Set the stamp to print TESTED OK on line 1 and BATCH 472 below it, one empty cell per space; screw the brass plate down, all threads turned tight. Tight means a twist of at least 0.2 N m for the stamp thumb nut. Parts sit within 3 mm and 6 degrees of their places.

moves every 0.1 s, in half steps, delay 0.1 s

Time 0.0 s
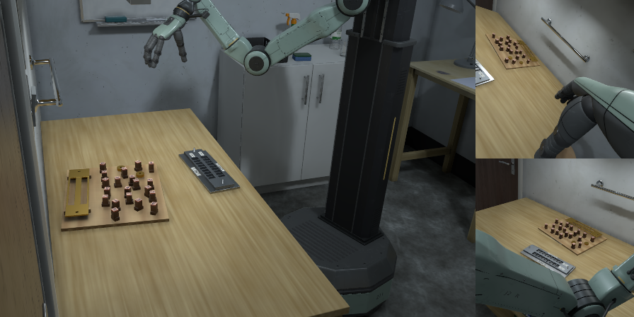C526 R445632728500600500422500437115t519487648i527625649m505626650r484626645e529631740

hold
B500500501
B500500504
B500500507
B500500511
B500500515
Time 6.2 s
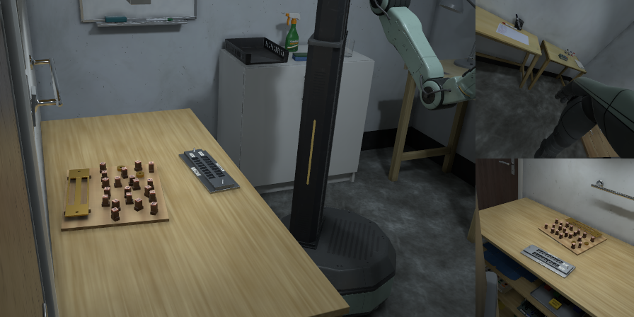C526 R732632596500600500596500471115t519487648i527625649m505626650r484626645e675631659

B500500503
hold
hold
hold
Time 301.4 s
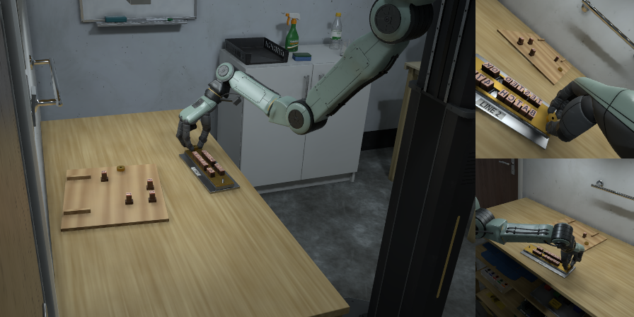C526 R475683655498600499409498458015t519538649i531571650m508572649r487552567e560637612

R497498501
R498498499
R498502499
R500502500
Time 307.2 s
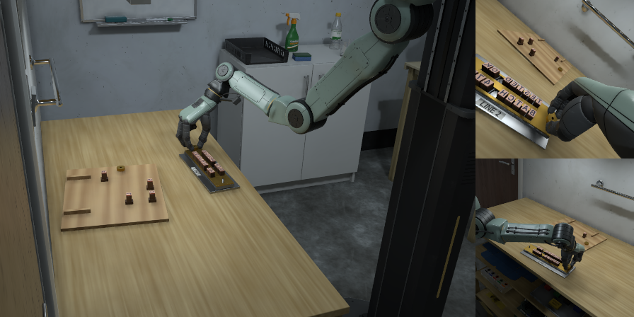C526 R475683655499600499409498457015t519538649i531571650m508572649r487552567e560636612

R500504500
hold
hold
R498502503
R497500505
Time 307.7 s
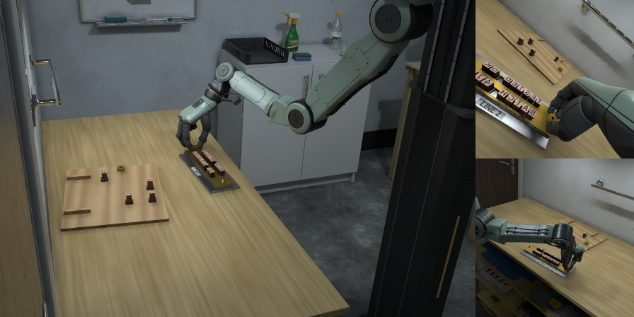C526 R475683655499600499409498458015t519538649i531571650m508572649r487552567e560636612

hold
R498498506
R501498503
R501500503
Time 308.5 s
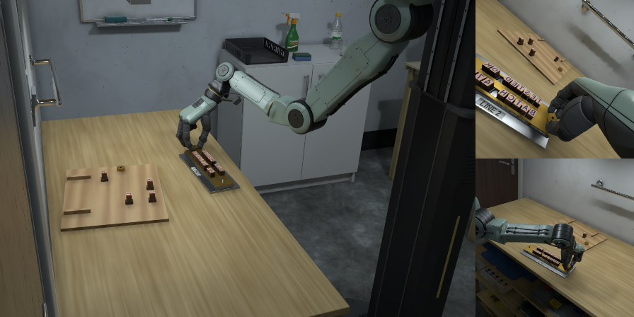C526 R475683655498600499409498458015t520538649i531572650m508572649r487552567e560636612

R499502504
R502500504
R502500501
R503502499
hold
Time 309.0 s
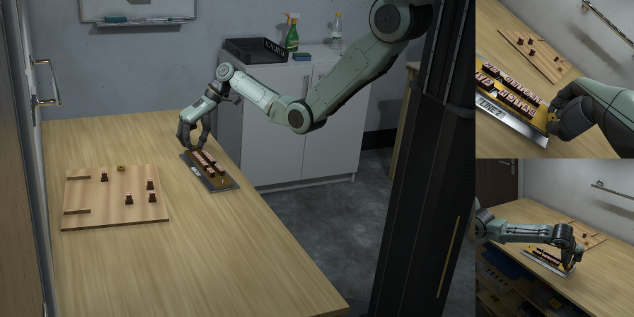C526 R475683655498600499409498458015t520539649i531572650m508573649r487552567e560636612

R502504501
hold
R502502501
R504500501
R503502499t502520494i497486495m500493498
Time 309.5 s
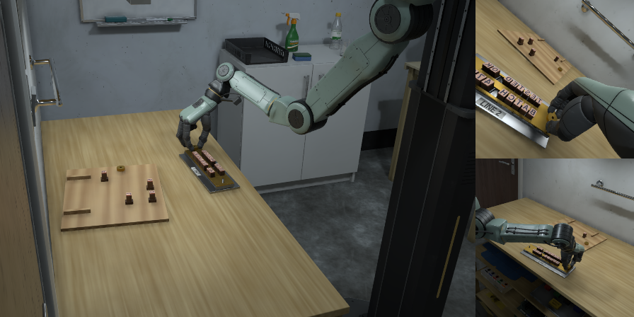C526 R475683655498600499409498458015t520539648i531573650m508573649r487552567e560637612

hold
R501504498
hold
R502504501
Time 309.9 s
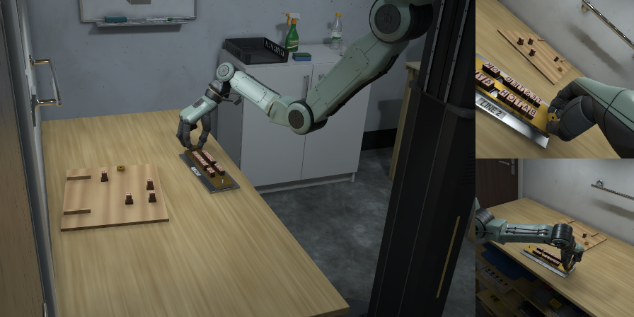C526 R475683655498600499409498458015t519539649i530572650m508573650r487552567e560637612

R504502501
R504502498
R501502498
hold
R501504498
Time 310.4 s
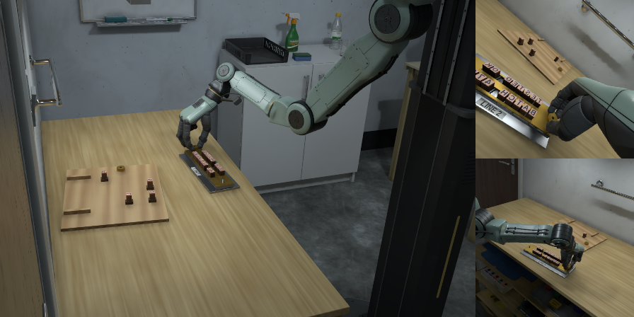C526 R475683655498600499409498458015t518539649i530572650m508573650r487552567e560637612

hold
R501506498
R504504498
R502502497
hold
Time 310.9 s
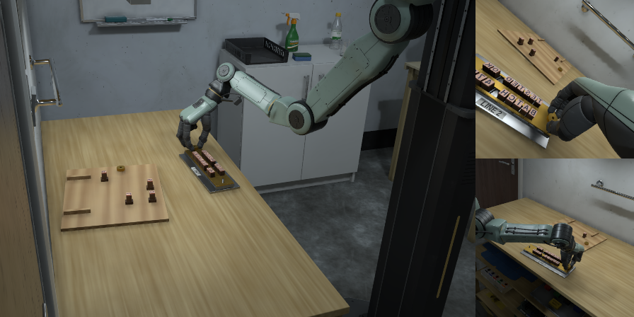C526 R475683655498600499409498458015t518539649i530572650m508573650r487552567e560637612

R499502497
hold
Rt505520494
R501502498
R502500497
R501500496
hold
R499502497
R498504499
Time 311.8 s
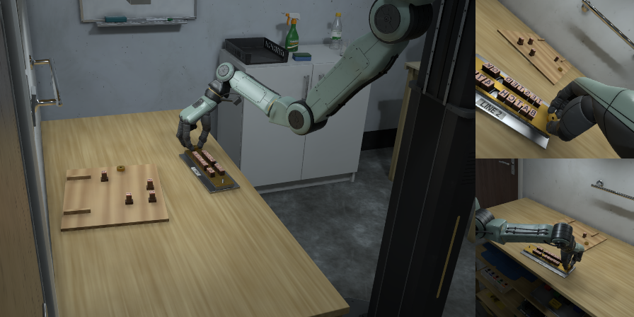C526 R475683655498600499409498458015t518538649i530572650m508573650r487552567e560637611

hold
R499504497
R500502493
R499500494
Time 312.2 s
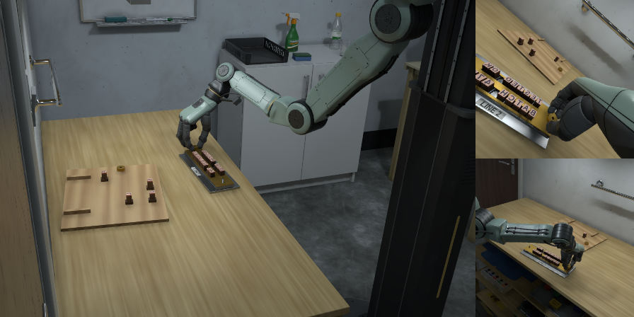C526 R475683655498600499409498458015t518538649i530572650m508573650r487552567e560637612

R498502499
hold
R500504500
hold
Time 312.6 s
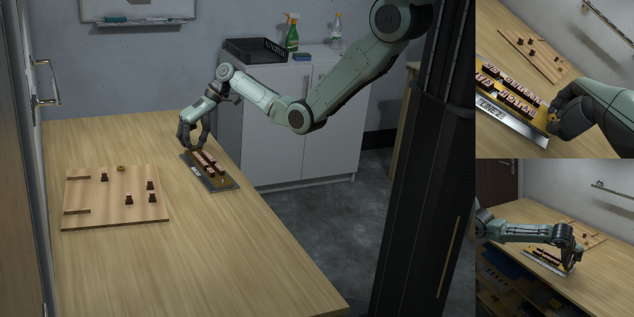C526 R475683655498600499409498458015t518538649i530571650m508572650r487552567e560637612

R499504497
R499502494
R497500493
R499502497
R501502498t506521493i498489496
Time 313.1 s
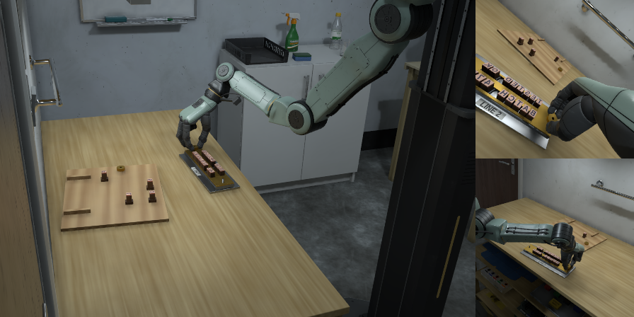C526 R475683655499600499409498458015t518538649i530571650m508572650r487552567e560637611

R501504498
hold
R501506498
R499504497
R498502496
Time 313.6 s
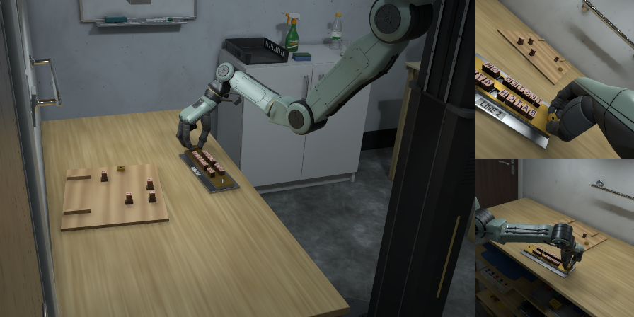C526 R475683655498600499409498458015t519538649i530572650m508572650r487552567e560637612

hold
R498502499
hold
hold
hold
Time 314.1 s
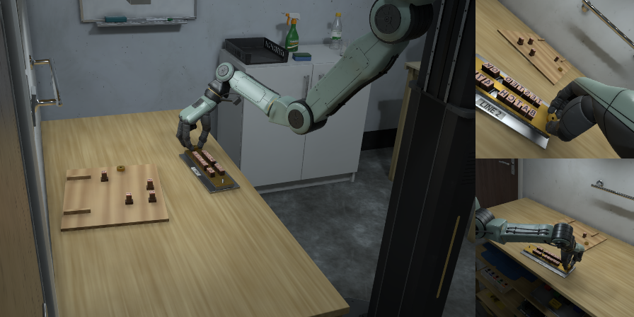C526 R475683655499600499409498458015t519538649i530571650m508572650r487552567e560637612

R498500496
R497498498
R497500501
R497502501
hold
R498504499
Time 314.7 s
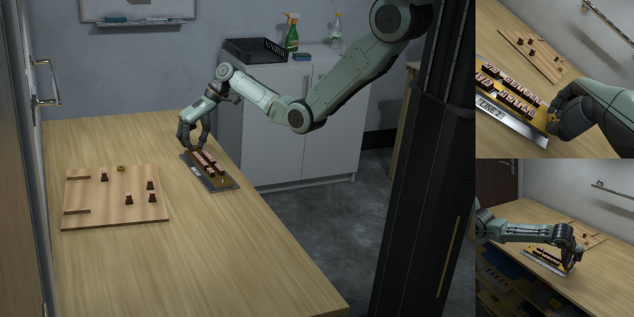C526 R475683655499600499409498458015t520537649i530572650m508572650r487552567e560636612

Rt503521493
R496502499
R497500498
R498500499
R500502500
R500504500
hold
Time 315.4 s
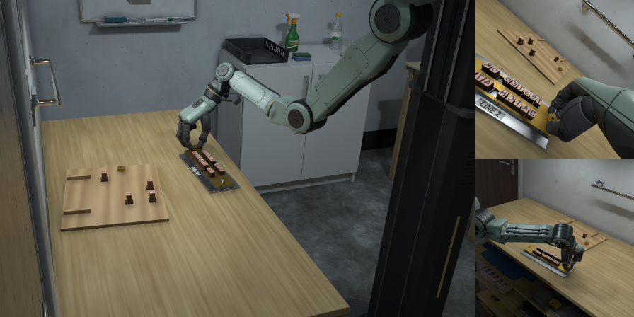C526 R475683655499600499409498458015t520538649i530572650m508572650r487552567e560636612

R498504499
hold
hold
R500500500
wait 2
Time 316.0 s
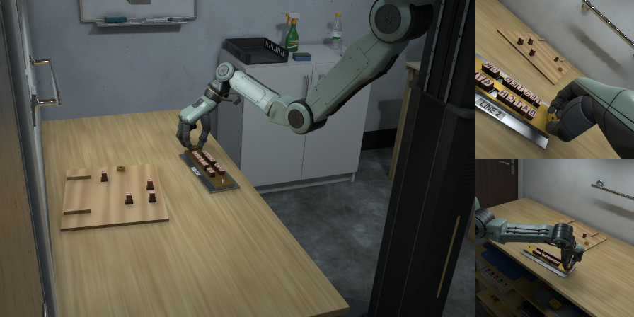C526 R475683655499600499409498458015t520538649i530572650m508572650r487552567e560636612

hold
Rt501516495i499491497m500496498
Rt500505499i500497499m500498499
Rt500499500i500501500m500501500
hold
Rt500499500i499501500m500501500
Ri499501500m500501500
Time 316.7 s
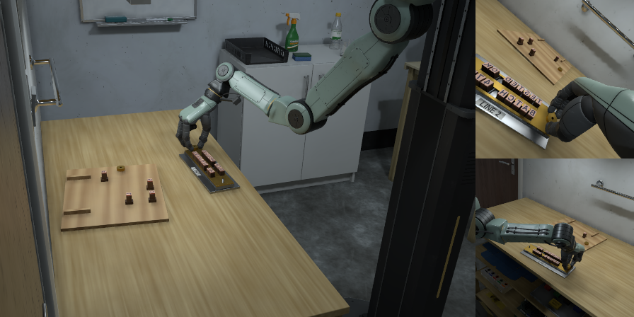C526 R475683655499600499409498458019t519535649i531574650m508573650r487552567e560636612

Rt500497500i499503500m500503500
Rt500494500i500507500m500509500r500498504
Rt500493500i500509500m500510500r500497507
Rt500497500i501505500m500506500r500497508
Rm500501500r500499507
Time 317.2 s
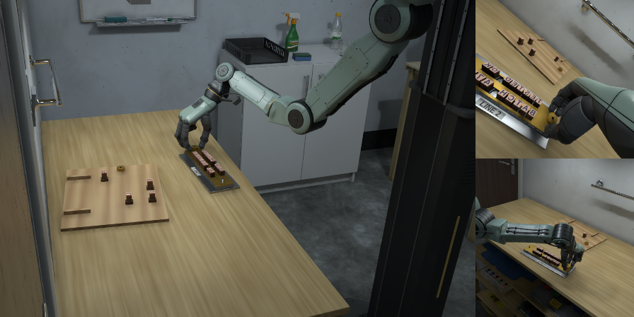C526 R475684655499600499409498458031t519530649i530580650m508581650r487550571e560636612

Rt500501500r500500506
Rt500501500r500500504
hold
R499500497
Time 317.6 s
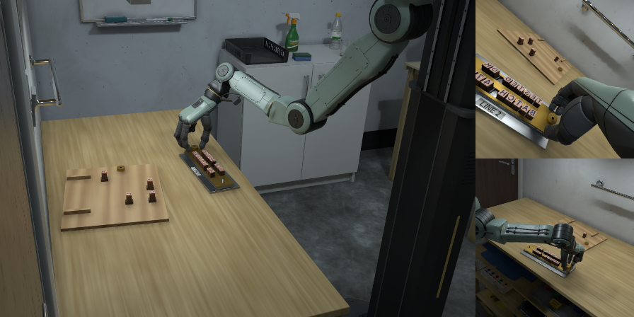C526 R475684655499600499409498458033t519530649i531582650m508582650r487549579e560636612

R502504489501500498500
R508506484
R525504491501498498500
R537500503
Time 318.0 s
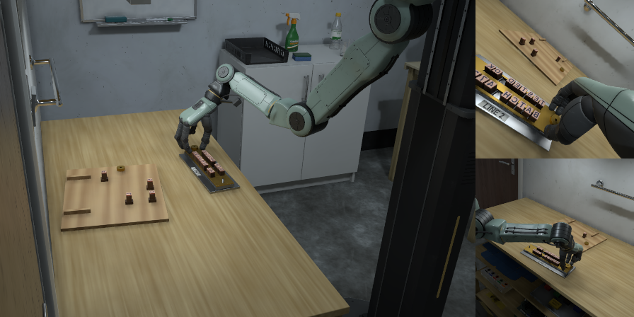C526 R476684653499600500410499457033t519530649i531582650m508582650r487548579e561638610

R512500518
R487502530m500493499
R482502548m500491498
R485502552m500492498
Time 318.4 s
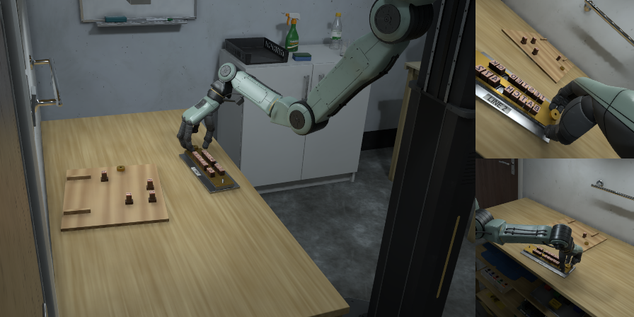C526 R477684657500600499410499456035t519530649i531584650m508584651r487548579e561637612

R458500520i498495499m500497499
R434500476i498492499m500501501
R467500456m500502501
R514498457i500499500
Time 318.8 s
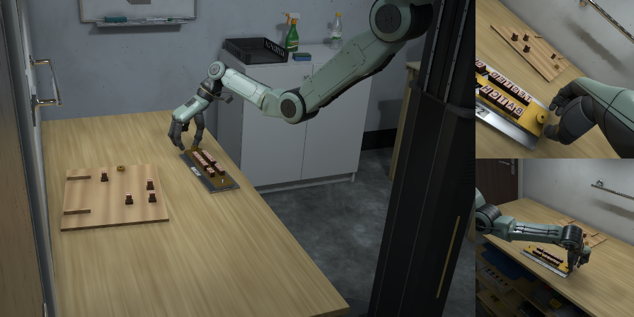C526 R468684658500600499410500457031t519530649i530581650m508580650r487548579e554630616

R523498455i500501500m500501500
R514500454t508501500
R535502480t511508500
R560502514t510512499
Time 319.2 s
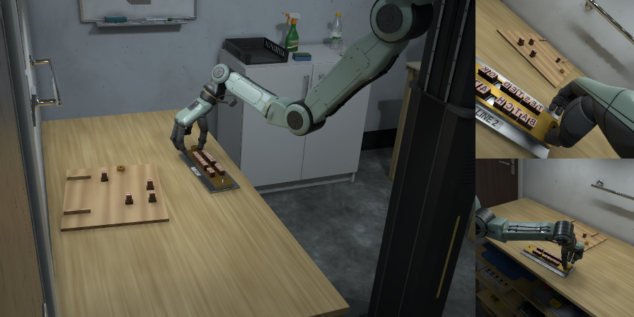C526 R473684650500600500410500457040t517523649i530582650m508582650r487549579e558637610

R537500534t503506499
R496500543t500501500
R483502554t498499500m499494498
R482502553501502498500t498498500
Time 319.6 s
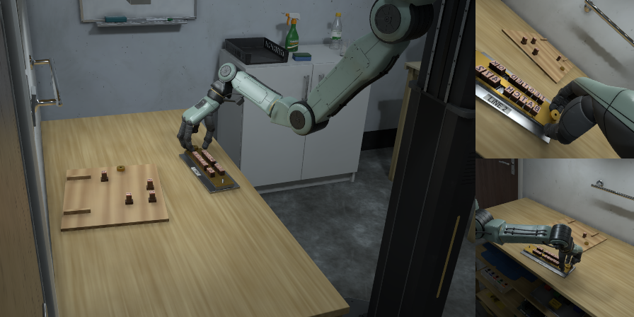C526 R477684657500600499410499456033t522532649i531584650m509585651r487548579e561637612

R458500520t498499500i499494499
R437500475i499492499
R468500455i500497500m500501501
R514500457i501500500
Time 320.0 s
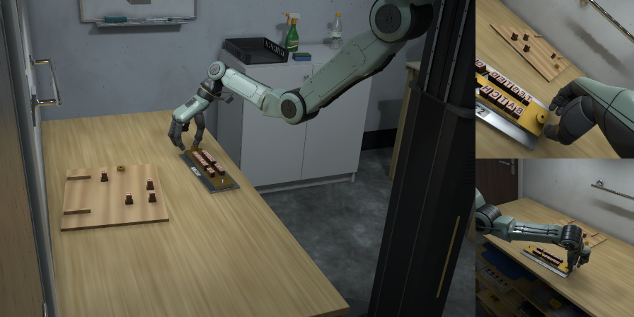C526 R468684658500600500410500457031t520531649i530581650m508581649r487549579e554631616

R523500455i500501500
R512500453t508501500
R535500480t511507500i500501500
R559500515t509512499
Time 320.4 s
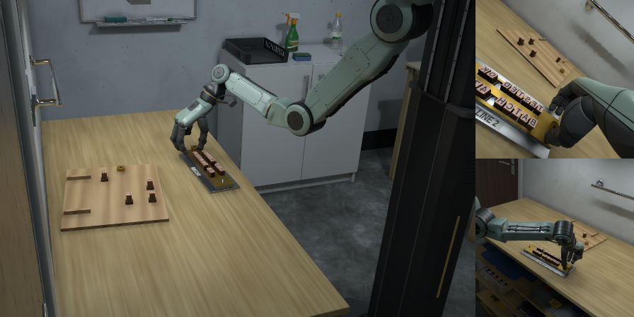C526 R473684650500600500410500457039t517523649i530581650m508582650r487549579e559637609

R536502536t502506499
R496500543t498501500
R483502554t497499500m499495498
R482502553m499494498
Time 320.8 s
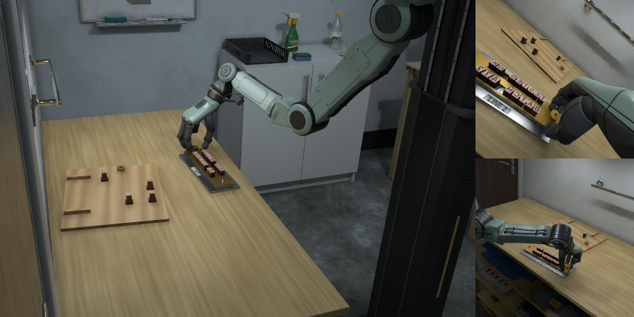C526 R477684657500600500410500457033t521532648i532584650m508585651r487549579e561637611

R458500520t499499500i498495499
R437500475i498493499m500499500
R468500455m500501500
R514500457i500499500
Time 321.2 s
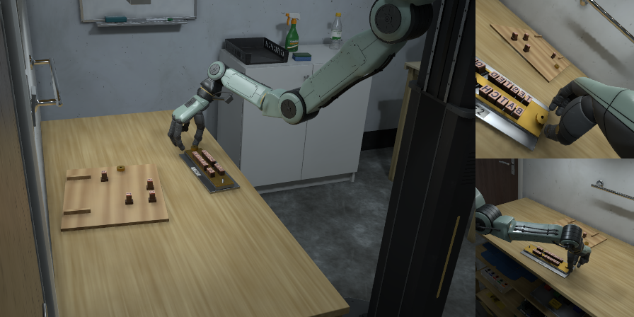C526 R468684658500600500410500457031t520531648i530581650m508581649r487549579e554631616

R523500455i501501500
R514500454t508501500
R535500480t511507500
R559500515t510512499
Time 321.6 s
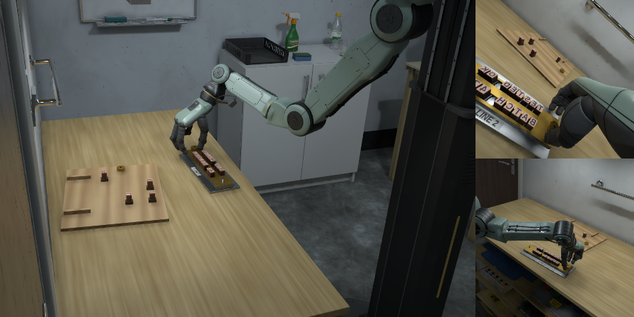C526 R473684650500600500410500457040t517523649i531582650m508582649r487549579e559637609

R536502536t503506499
R496500543t499501500
R485502552t497499500m500494499
R483500551m500494499
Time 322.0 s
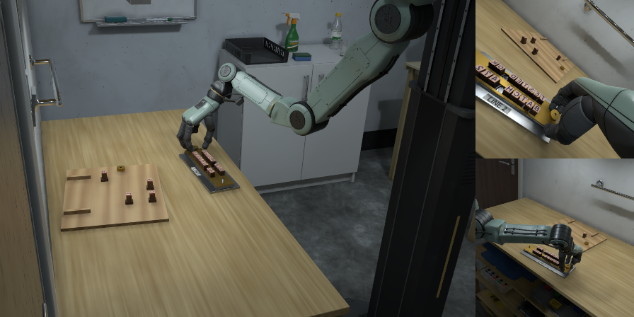C526 R477684657500600500410500457033t521532648i532584650m508584650r487549579e561637611

R458500520i498495499m500498500
R436500477i498492499
R467498456i499497500m500501500
R514498457i500499500
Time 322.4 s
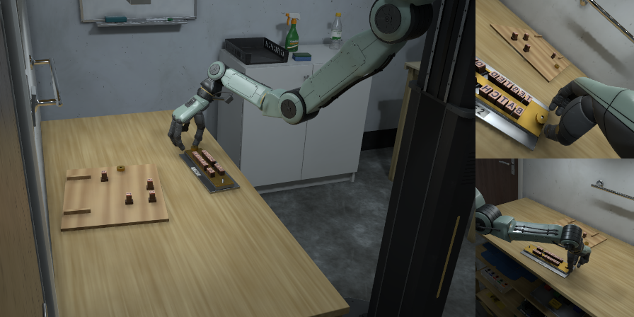C526 R468684658500600500410500457031t520531648i531581650m508581650r487549579e554631616

R523500455i500501500
R512500453t507501501
R535502480t510507500
R559502515t509512499
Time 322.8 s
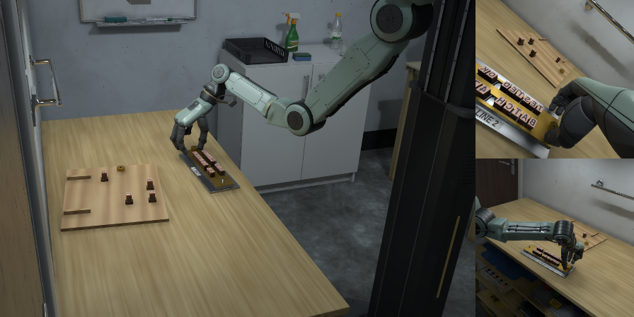C526 R473684650500600500410500457040t517523649i531581650m508582649r487549579e559637609

R536500536t503506499
R496500543t500501500
R485502552t498499500m500494499
R490500555t498499500m500494499
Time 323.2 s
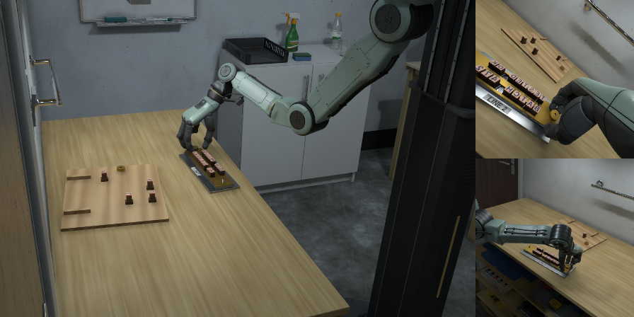C526 R477684657500600500410500457034t522532648i531584650m508584650r487549579e561637611

R498500542
R504500519i499491499m499500500
R502500504i499491499m500501500
Ri499491499
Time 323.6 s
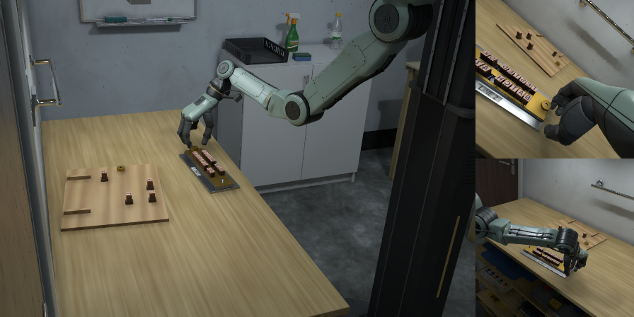C526 R476684664500600500410500457033t520531648i531585650m508581650r487549579e558632617

R499500497
R473500482i500494499
R436500462
R453500452i501500500
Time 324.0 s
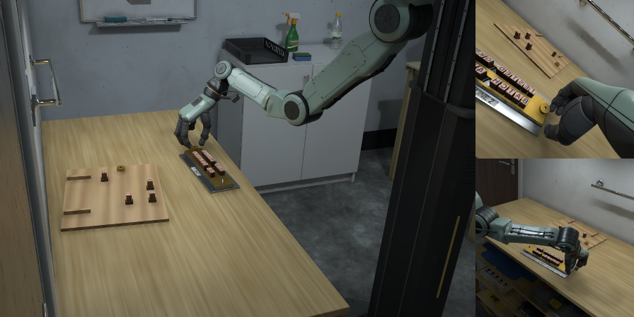C526 R472684661500600500409500458029t520531648i530577649m508582650r487549579e557632617

R506500458i500504500
R525500459
R513500451t506500501
R528500468t510505500
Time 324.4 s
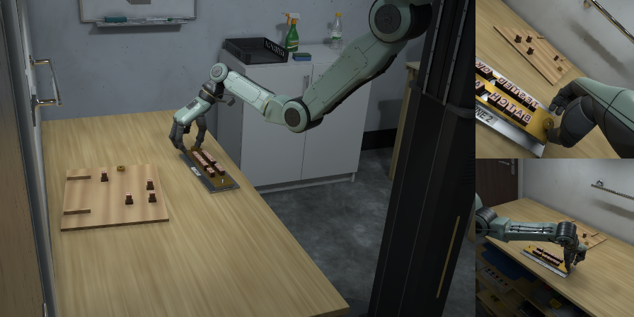C526 R471684653500600501410500457039t511523648i530580649m508582650r487549579e557635612

R560502504t511512500
R546502533t505508499
R504500541t500502500
R484500549t497499500
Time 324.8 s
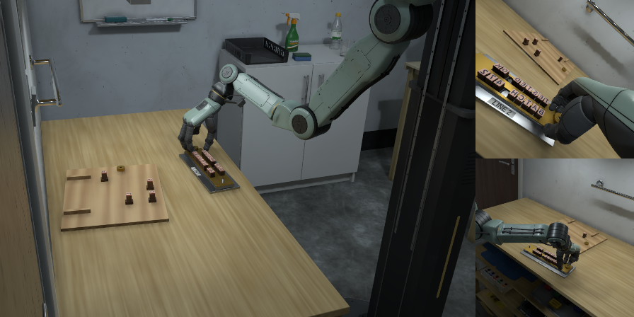C526 R478684654499600500410500457033t522532649i530581649m509587651r487549579e563639609

R486500558m499494499
R468500534i500497500m499496499
R438500488i499493500m500499500
R454498457i500496500
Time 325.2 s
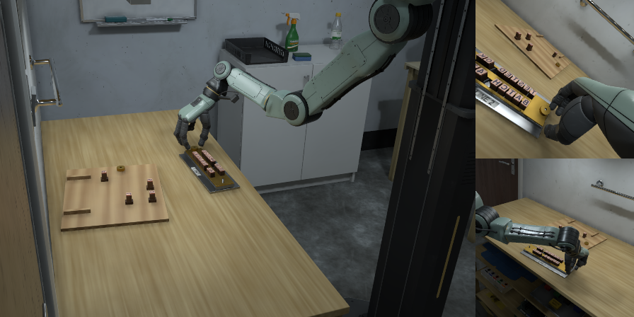C526 R472684661500600499410500457031t520531649i531582650m508581649r487549579e557632617

R505500456i500499500m500501500
R524500456i500501500m500501500
R510500452t506500500
R526500472t510506500
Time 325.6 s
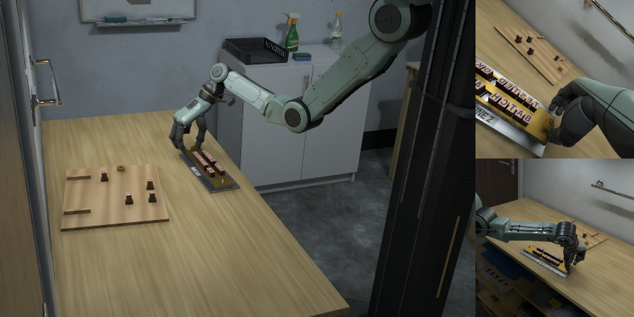C526 R471684653500600501410500457040t511523649i531581650m508582650r487549579e557635611

R559502505t511513499
R547502531t505509499
R505500539t500502500
R485500552t497499500
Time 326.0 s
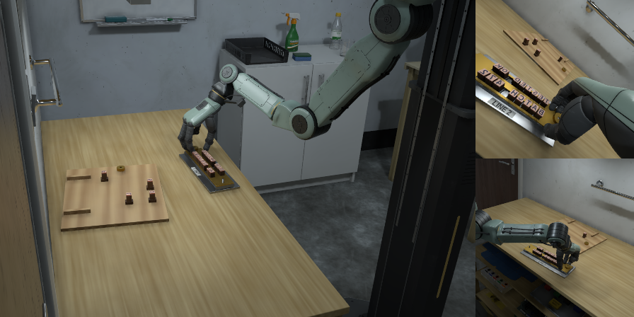C526 R478684654499600500410500457033t522533648i531582650m509587651r487549579e563639609

R485500559m499494499
R467500531
R438500485i499492498m500499500
R454500460i499496499
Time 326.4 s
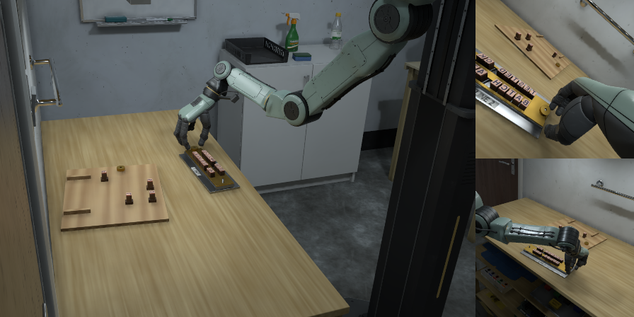C526 R472684661500600499410500457032t519531648i531582650m508581650r487549579e557632617

R504500457i500499500m500501500
R524500456
R513500451t506500501i500501501
R527500470t511505500i500501500
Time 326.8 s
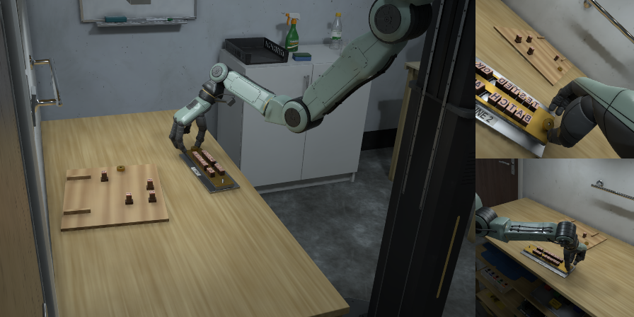C526 R471684653500600501410500457039t511523649i531581650m508582650r487549579e557635611

R559502505t511512500
R546502533t505508499
R502500540t499502500
R484500549t497499500m500495499
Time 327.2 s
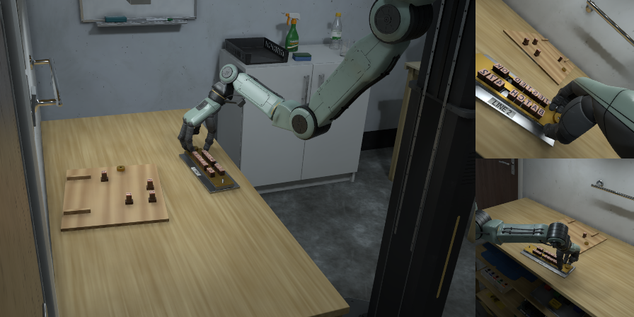C526 R478684654499600500410500457033t522532649i531582650m508587651r487549579e563639609

R486500558m500494499
R467500531
R437500487i499492499m500499500
R454500460m500501500
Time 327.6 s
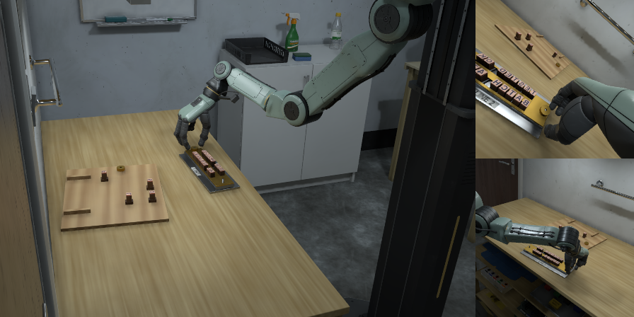C526 R472684661500600499410500457031t520531649i531582650m508581650r487549579e557632616

R506500458i500499500
R524500456i500501500
R512500450t506500500
R526500472t510505500
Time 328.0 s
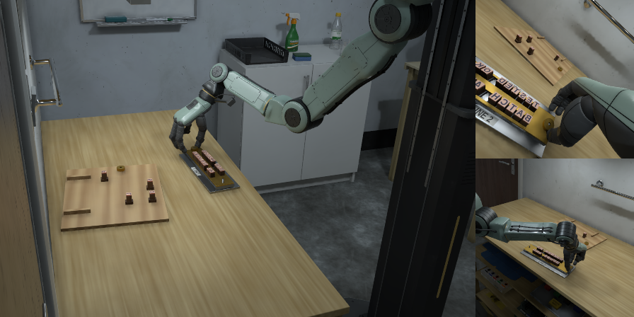C526 R471684653500600501410500457039t511523649i531581650m508582650r487549579e557635611

R558500507t511512499
R547500531t505509499
R503500538t500502500
R484502549t497499500m499495499
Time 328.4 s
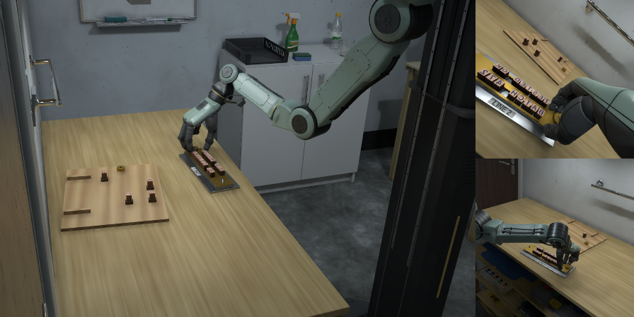C526 R478684654499600500410500457033t522532648i531582650m509587651r487549579e563639609

R486502558m499494498
R467500531m500496499
R437500490i498492499m500499500
R454500460i499496499m500501500
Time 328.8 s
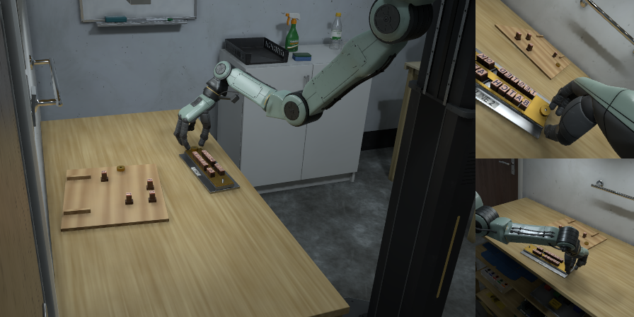C526 R472684661500600499410500457032t519530648i531582650m508580649r487549579e557632616

R504500457i500499500
R524498456i500501500m500501500
R512498450t506500501
R510502471t513503501
